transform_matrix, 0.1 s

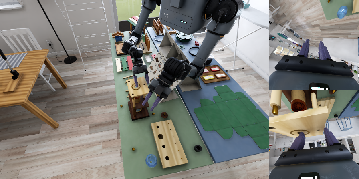R 420 69 339, 30 64 -71, -90 43 0, 67. L 566 271 466, 71 3 -70, -31 91 -26, 34. Base. Camera 801 475 974, -38 -50 -78, -77 64 -3
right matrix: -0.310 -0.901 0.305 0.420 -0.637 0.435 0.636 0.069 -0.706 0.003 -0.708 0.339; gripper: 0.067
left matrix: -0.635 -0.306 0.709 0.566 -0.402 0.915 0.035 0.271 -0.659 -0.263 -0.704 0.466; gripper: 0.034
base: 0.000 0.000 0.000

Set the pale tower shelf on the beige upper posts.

right matrix: -0.310 -0.899 0.309 0.420 -0.635 0.438 0.637 0.068 -0.708 0.001 -0.706 0.330; gripper: 0.057
left matrix: -0.635 -0.306 0.709 0.566 -0.402 0.915 0.034 0.270 -0.659 -0.263 -0.704 0.466
